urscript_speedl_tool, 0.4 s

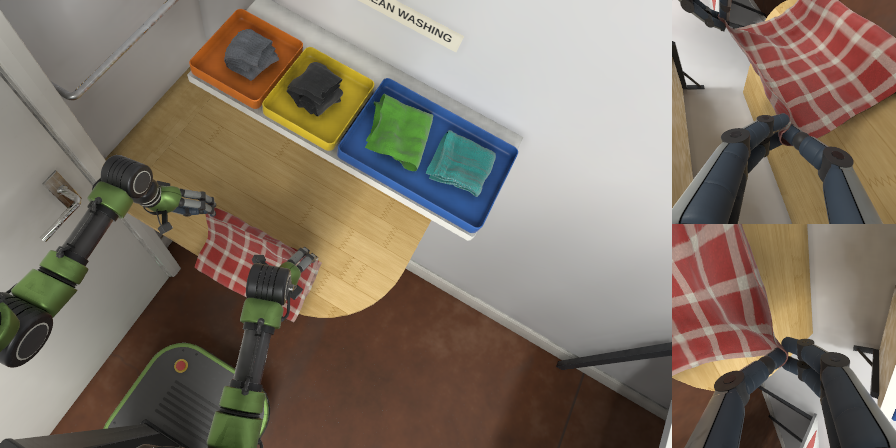R 53 1090 331, 47 60 65, 36 -80 48, 0, tips 0 -5 146, 12 6 148, -12 4 146. L -189 1097 453, 79 60 9, -60 80 -7, 0, tips 0 5 146, 12 -3 148, -12 -5 148. Base. Camera 1284, 11 93 36, 99 -11 0

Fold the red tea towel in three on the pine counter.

speedl(in_tool([0.001, 0.015, 0.018, 0.03, -0.01, -0.02]), a=5) # right
rq_move(255) # right
set_thumb([0.000, 0.000, 0.000]) # right
set_index([0.000, 0.000, 0.000]) # right
set_middle([0.000, 0.000, 0.000]) # right
speedl(in_tool([-0.017, -0.008, 0.008, -0.03, 0.00, 0.00]), a=5) # left
rq_move(255) # left
set_thumb([0.000, 0.000, 0.000]) # left
set_index([0.000, 0.000, 0.000]) # left
set_middle([0.000, 0.000, 0.000]) # left
set_base([0.000, 0.000, 0.000])
